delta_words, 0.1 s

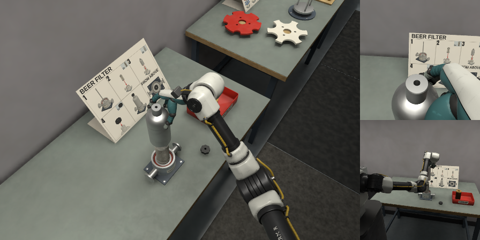R -79 735 542, -43 85 -32, -60 0 80, 72, tips 15 4 124, 23 91 125, 5 91 125, -10 43 56, -22 42 51. Base. Camera 1911, -1 81 58, 100 1 0

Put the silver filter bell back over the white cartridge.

R right 1 down 51 tipaway 0 close 15t503534496i499483499m501483498r500500500l501499501 B500500500
